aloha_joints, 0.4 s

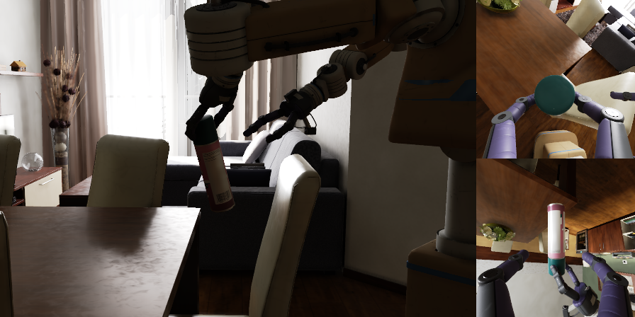R joints 99 0 -120 90 -5 -11 15, 432 159 1117, 28 80 -54, -95 31 -4, 87, tips 0 -52 146, 0 52 147. L joints 61 63 -48 126 -74 -27 -123, 465 299 1135, 66 -22 -72, 2 -95 31, 49, tips 0 32 145, 0 -33 146. Torso joints 638. Camera -361 1024 1224, 70 -70 -14, -71 -71 1
[1.068, 1.093, -0.829, 2.199, -1.290, -0.480, -2.151, 0.39, 0.000, 0.032, 0.145, 0.000, -0.033, 0.146, 1.723, 0.008, -2.102, 1.572, -0.091, -0.195, 0.259, 0.69, 0.000, -0.052, 0.146, 0.000, 0.052, 0.147, 0.638]

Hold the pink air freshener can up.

[1.069, 1.124, -0.795, 2.259, -1.227, -0.373, -2.112, 0.27, 0.000, -0.001, 0.132, 0.000, 0.015, 0.123, 1.643, -0.003, -2.150, 1.477, 0.039, -0.121, 0.108, 0.69, 0.000, -0.052, 0.146, 0.000, 0.052, 0.147, 0.637]
